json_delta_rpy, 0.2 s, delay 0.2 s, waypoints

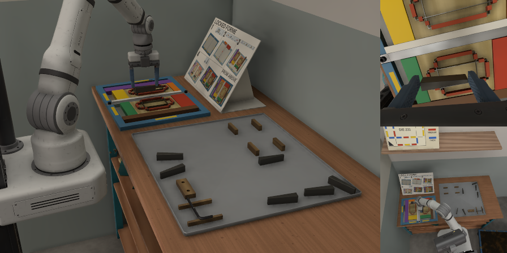R 433 366 98, -1 -1 -100, 99 -16 -1, 79. Base. Camera -35 -1199 692, 35 83 -43, 92 -39 -1

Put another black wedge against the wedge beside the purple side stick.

{"arm": {"position": {"x": 18.3, "y": 105.5, "z": -0.7}, "rotation": {"roll": 0.3, "pitch": -0.1, "yaw": 3.2}, "grip": 0.66}, "base": {"forward": -0.4, "left": 0.0, "turn_left": 0.0}}
